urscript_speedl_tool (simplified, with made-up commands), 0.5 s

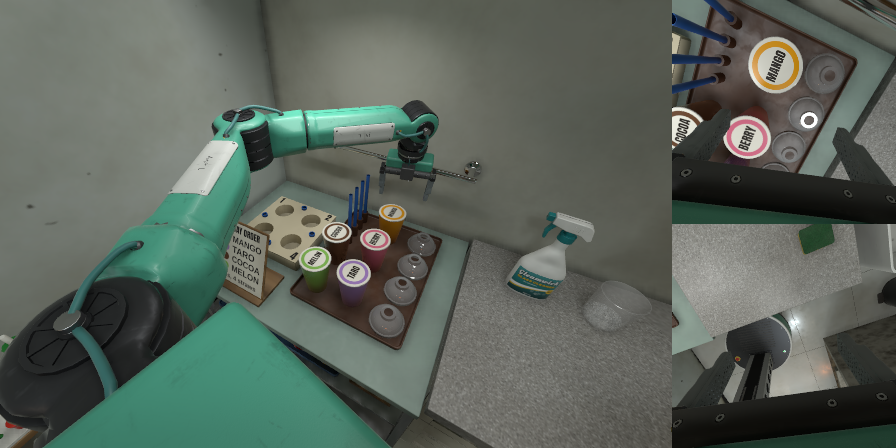R 514 241 50, 0 100 0, 77 0 -64, 110. L 187 440 616, 4 99 11, 96 0 -29, 110. Base. Head 40 42. Camera 691, 0 67 74, 100 0 0

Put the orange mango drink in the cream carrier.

right: speedl(in_tool([0.000, 0.000, 0.000, 0.00, 0.00, 0.00]), a=5)
right: rq_move(0)
left: speedl(in_tool([0.067, -0.032, 0.147, 0.08, 0.16, -0.53]), a=5)
left: rq_move(0)
set_base([0.000, 0.000, 0.000])
set_head([0.00, 0.00])
